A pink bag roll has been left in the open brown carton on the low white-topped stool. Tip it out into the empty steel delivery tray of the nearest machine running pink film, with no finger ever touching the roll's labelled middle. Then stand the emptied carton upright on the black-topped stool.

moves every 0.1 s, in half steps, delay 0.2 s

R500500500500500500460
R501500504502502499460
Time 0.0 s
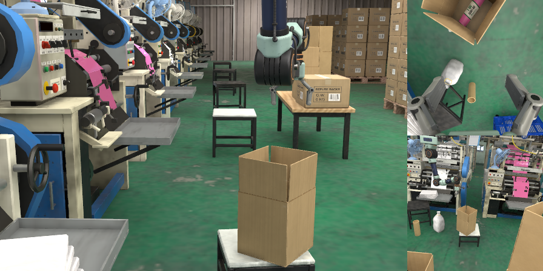C512 R569556637500600500600500496096e545521568

R505502507502506499460
R512504515502512499466
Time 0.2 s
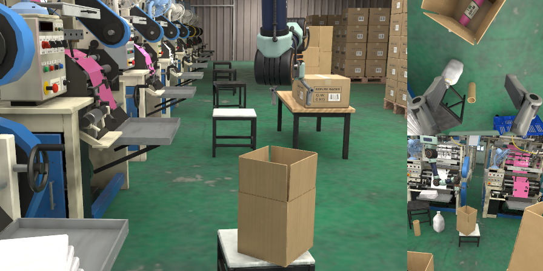C512 R569556637500600500600500495091e545521568

R519506525499518503500
R527508535499526503500
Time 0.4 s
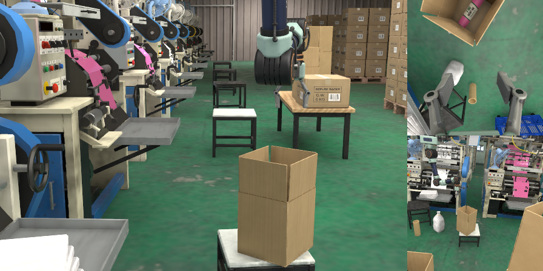C512 R569556638500600501600500493066e545521568

R531510540500530500500
R531512540500532500500
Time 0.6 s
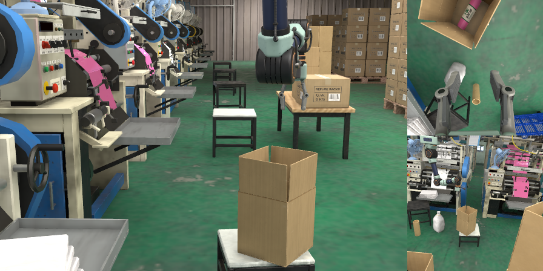C512 R572557641499600500599501485052e547520571

R532512542501532502500
R532510542501532502500
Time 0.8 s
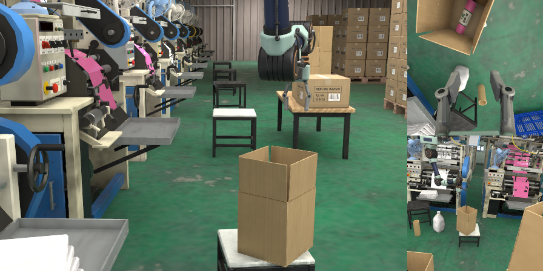C512 R574558644499600500597501476051e549519575

R532510542502532499500
R529510539502530499500
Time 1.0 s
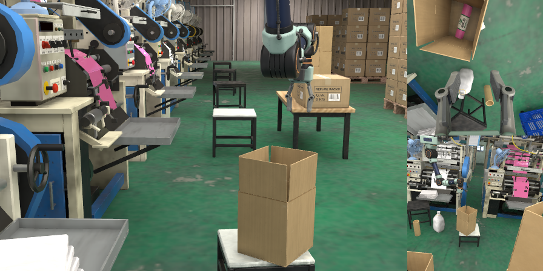C512 R578559650498600500592502462052e551517579

R527510535502526499500
R523506528502520499500
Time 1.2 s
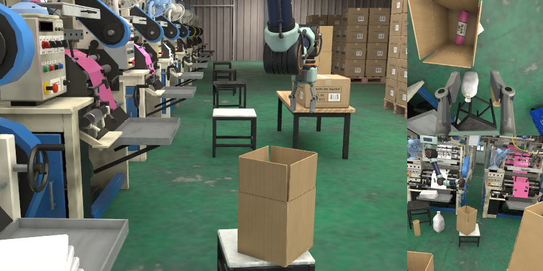C512 R581560653498600500589502454052e553516584

R512504517502514499500
R505502507500508500500
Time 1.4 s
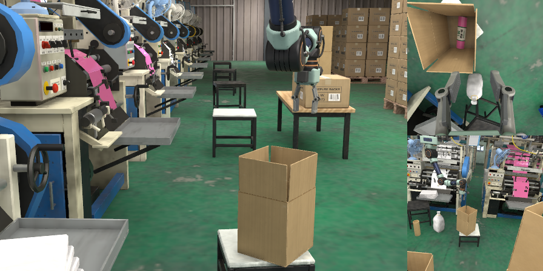C512 R585562658498600501582502443052e555514587

R503502503
hold
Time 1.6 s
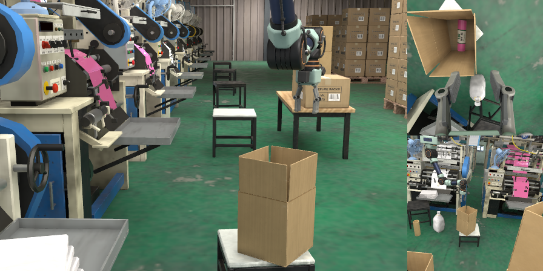C512 R586562659498600501580502440051e556513589

R500500500
hold
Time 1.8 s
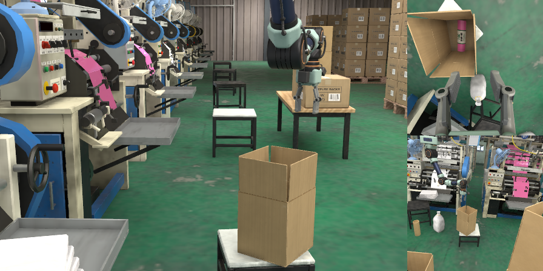C512 R586562660498600501579502439052e556512589

R500504500
R500514500e499516498
R500528500e499532498
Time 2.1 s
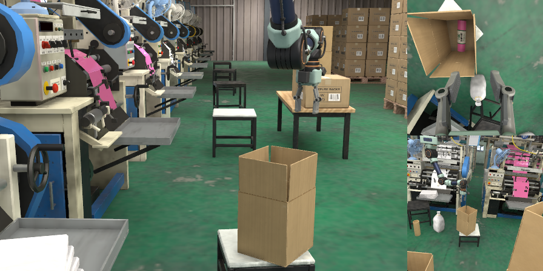C512 R586562660498600501579502439052e556512589

R499542498e499542498
R500550500e499542498
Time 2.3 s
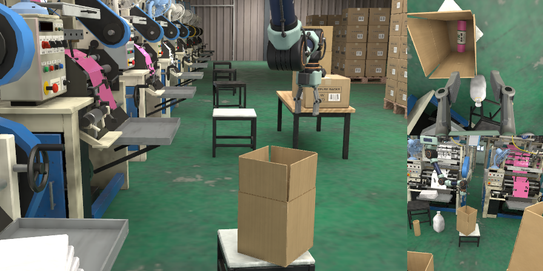C512 R586564660498600501579502439051e556513589

R500550500e499542498
R500544500e499542498
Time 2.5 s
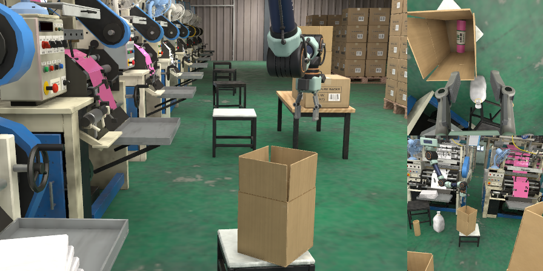C512 R586568660498600501579502439051e556518589

R500542500e499542498
R500542500e499542498
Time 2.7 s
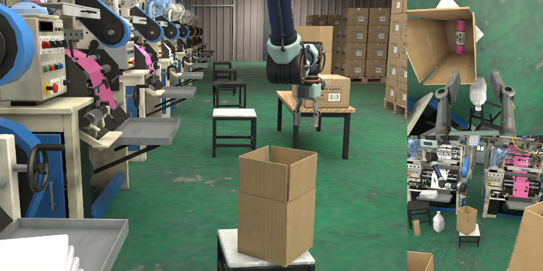C512 R586574660498600501579502439052e556522589

R500540500e500542500
R500542500e500544500
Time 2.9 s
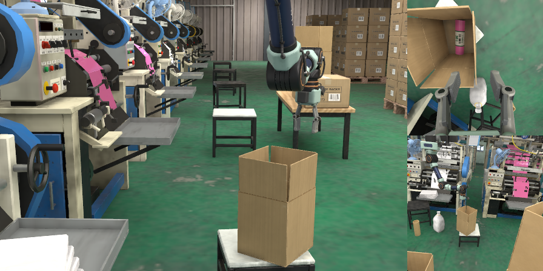C512 R586579660498600501579502439052e556527589

R500542500e500544500
R500544500e500544500
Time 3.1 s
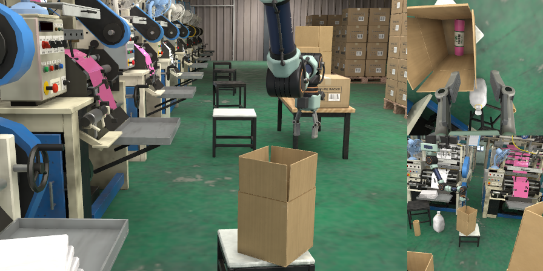C512 R586584660498600501579502439052e556531589

R500540500e500544500
R500532500e500542500
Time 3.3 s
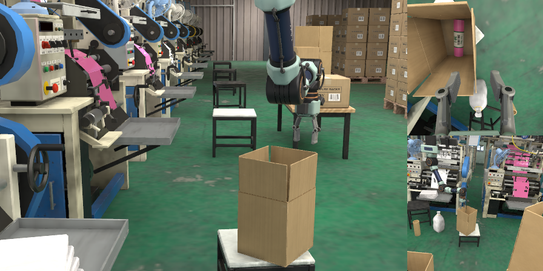C512 R586589660498600501579502439051e556536589

R500520500e500532500
hold
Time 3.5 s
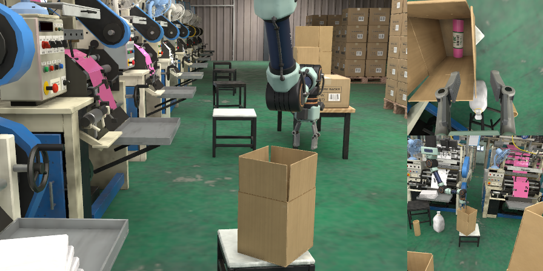C512 R586593660498600501579502439052e556541589

hold
hold
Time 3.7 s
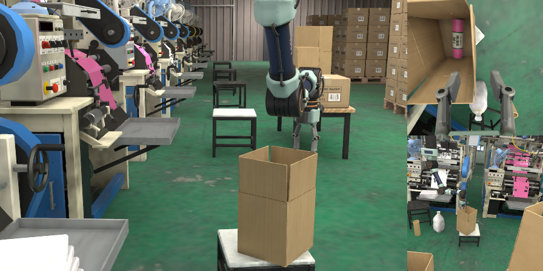C512 R586595660498600501579502439052e556545589

hold
R500510500
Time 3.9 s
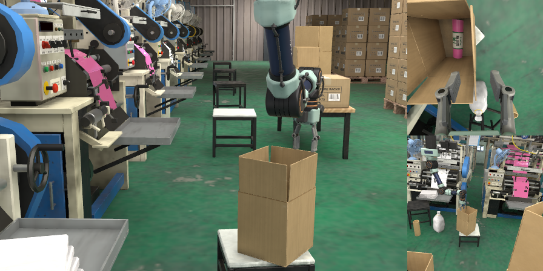C512 R586594660498600501579502439052e556545589

R501524502
R499544503501500502500
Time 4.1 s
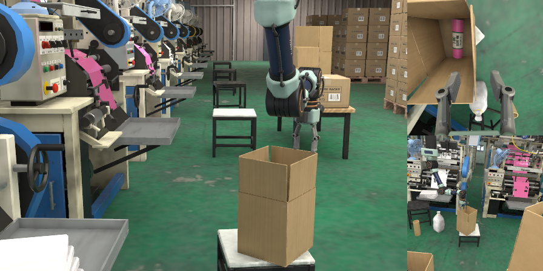C512 R586595660498600501579502439051e556545589

R497558503
R497572503
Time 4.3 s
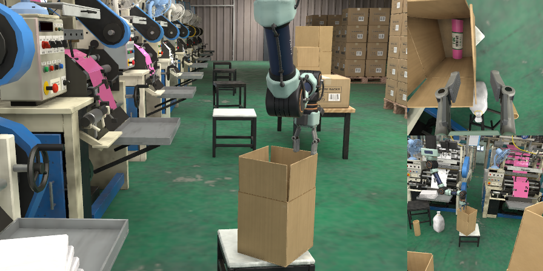C512 R586598660498600501579502439052e556545589

R497580503503500501500
R497570503
